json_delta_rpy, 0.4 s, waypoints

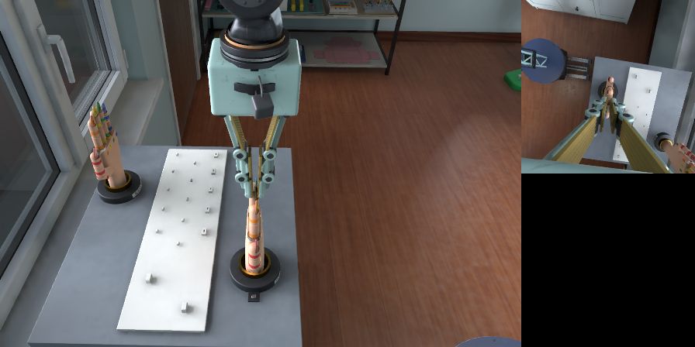R 758 -107 1058, 0 -1 -100, 100 2 0, 9. Base. Camera 741 404 1544, 1 -74 -67, -100 -2 1

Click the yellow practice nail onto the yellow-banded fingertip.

{"arm": {"position": {"x": -0.9, "y": 0.1, "z": 10.8}, "rotation": {"roll": 0.0, "pitch": -0.1, "yaw": 0.0}, "grip": 0.06}}
